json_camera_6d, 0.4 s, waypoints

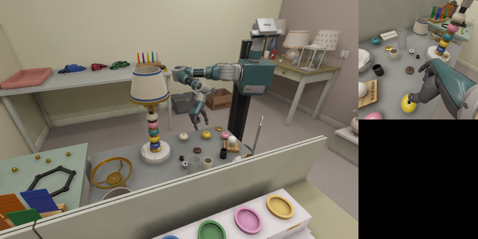R 129 35 1006, 30 94 18, -76 35 -55, 47, tips 16 4 124, 15 89 125, 6 43 74, -10 40 66, -22 39 60. Base. Camera 659, -1 -86 -52
{"arm": {"position": [0.129, 0.035, 1.006], "rotation": [0.583, -0.029, -0.812, -0.755, 0.350, -0.555], "gripper": 0.047, "thumb": [0.016, 0.004, 0.124], "index": [0.015, 0.089, 0.125], "middle": [0.006, 0.043, 0.074], "ring": [-0.010, 0.040, 0.066], "little": [-0.022, 0.039, 0.060]}, "base": [0.000, 0.000, 0.000]}

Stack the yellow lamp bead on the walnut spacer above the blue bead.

{"arm": {"position": [0.140, 0.043, 1.054], "rotation": [0.819, -0.202, -0.537, -0.398, 0.476, -0.785], "gripper": 0.047, "thumb": [0.015, 0.005, 0.124], "index": [0.015, 0.089, 0.125], "middle": [0.006, 0.043, 0.074], "ring": [-0.010, 0.040, 0.066], "little": [-0.021, 0.039, 0.060]}, "base": [0.000, 0.000, 0.000]}
